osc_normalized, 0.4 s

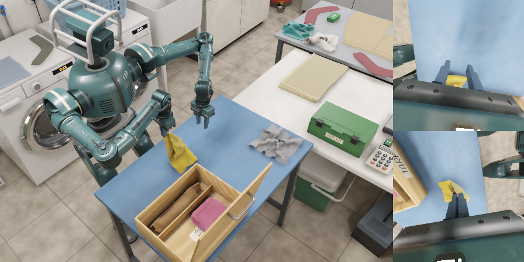R 321 61 1009, -8 0 -100, -99 9 8, 3. L 350 278 919, 1 -5 -100, 100 -1 1, 38. Base. Camera 1146 -596 2084, -48 50 -72, 75 66 -4

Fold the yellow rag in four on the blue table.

[0.055, -0.163, 0.348, 0.010, 0.047, 0.036, 0.90, 0.000, 0.000, 0.000, 0.000, 0.000, 0.000, 0.30, 0.000, 0.000, 0.000]
